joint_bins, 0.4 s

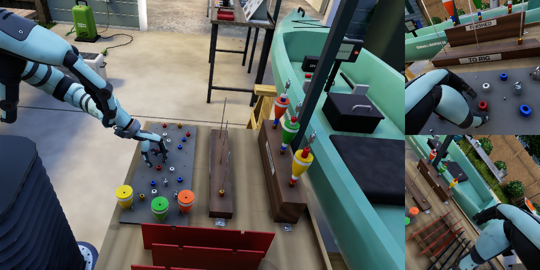R joints 146 91 -99 123 -108 96 -149, 407 -228 446, 0 0 -100, 100 0 0, 81, tips 13 -10 103, 18 89 104, 3 90 105. L joints 27 35 -38 113 33 -79 108, 498 111 27, 17 -47 -86, -94 -34 0, 18, tips 13 -17 105, 13 -60 105, 6 -36 62. Torso joints 240. Base. Camera 515 -477 616, 15 76 -63, 99 -14 7

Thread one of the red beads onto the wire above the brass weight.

128 128 128 128 128 128 128 255 128 128 128 128 128 128 128 128 128 129 124 125 119 121 136 126 26 128 125 128 128 134 128 128 128 128 128 128 128 128
